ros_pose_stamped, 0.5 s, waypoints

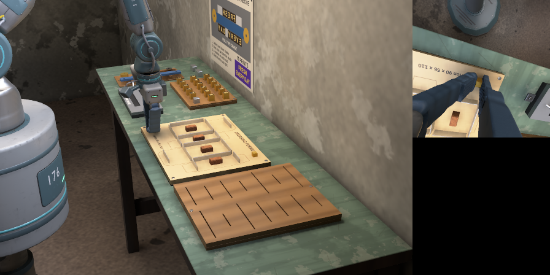R 333 316 10, -3 7 -100, -42 90 8, 10. Base. Camera 681 -1115 651, -12 90 -42, 99 12 -3
pose: {position: {x: 0.3332, y: 0.3162, z: 0.0101}, orientation: {x: 0.216, y: -0.976, z: -0.039, w: 0.005}}
gripper: {position: 0.0104}
base: {forward: 0.0000, left: 0.0000, turn_left: 0.000}

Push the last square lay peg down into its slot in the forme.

pose: {position: {x: 0.3329, y: 0.3179, z: 0.0088}, orientation: {x: 0.216, y: -0.976, z: -0.040, w: 0.004}}
gripper: {position: 0.0254}
base: {forward: 0.0001, left: 0.0000, turn_left: 0.000}
